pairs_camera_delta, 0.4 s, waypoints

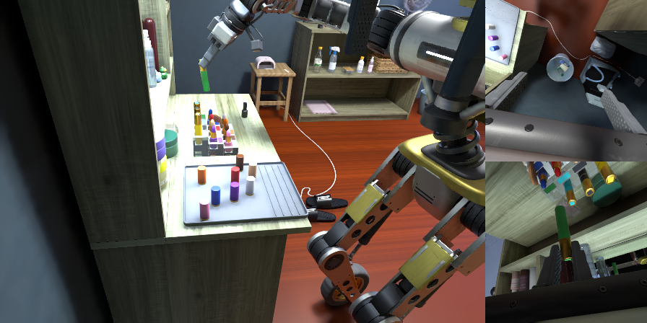R -101 -272 865, -61 59 53, -23 51 -83, 17. L 135 -89 271, -5 85 53, 33 52 -79, 110. Base. Camera 469, 5 -85 -53

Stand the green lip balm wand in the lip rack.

R: position x=-20 y=+3 z=+22 rotation rx=+1.8 ry=-10.8 rz=+3.8 grip=-7 | L: position x=+0 y=+0 z=+0 | base forward=+0 left=+0 turn_left=+0.0
